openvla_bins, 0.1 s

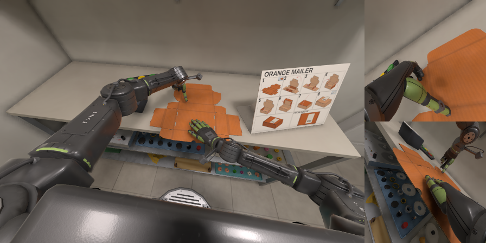R 92 98 656, -13 36 93, -45 -85 27, 30, tips 56 104 75, 26 143 98, 5 154 101, -18 145 98, -40 120 89. L -9 -183 786, 1 60 80, 11 80 -59, 82, tips 41 25 116, 17 -75 108, 4 -70 111, -10 -40 66, -21 -39 60. Base. Head 8 54. Camera 1407, 0 -59 -81

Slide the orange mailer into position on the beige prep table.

128 130 129 129 128 128 75 128 128 128 128 128 127 127 128 128 128 128 128 128 128 128 128 128 128 128 128 128 221 133 129 127 128 128 128 129 126 129 128 128 128 128 128 128 128 128 128 128 128
